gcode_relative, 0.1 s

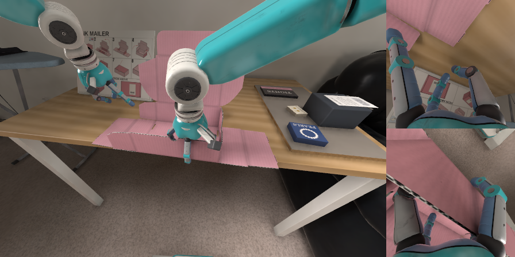R 429 17 755, 22 -2 -97, 13 99 1, 93, tips 0 -54 123, 55 0 123, 0 52 123, -54 0 123. L 575 313 825, 31 6 -95, -90 35 -28, 9, tips 0 11 124, 95 0 110, 0 -11 123, -96 0 108. Base. Head 2 40. Camera 160 3 1035, 77 3 -64, 4 -100 0

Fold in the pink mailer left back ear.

T1 G91 G1 X0.0 Y0.0 Z0.0 A0.0 B0.0 C0.0 S103.1
T1 M100 (index) -1.0 0.0 -0.1
T1 M100 (middle) 0.0 1.0 -0.2
T2 G91 G1 X14.6 Y13.2 Z-9.3 A0.2 B-1.3 C-2.4 S8.7
